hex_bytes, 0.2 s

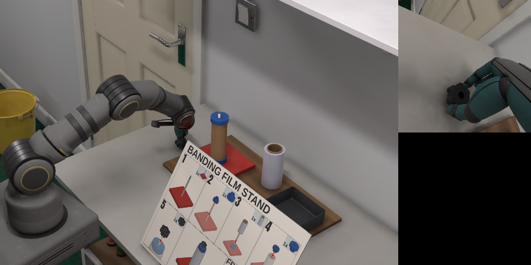R -34 1183 1674, 0 100 0, 12 0 99, 16, tips 13 20 104, 13 59 105, 5 38 53. Camera 2050, 1 57 82, 100 -2 0

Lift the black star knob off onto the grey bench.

800800800800800800FCE800800800800800800800800800
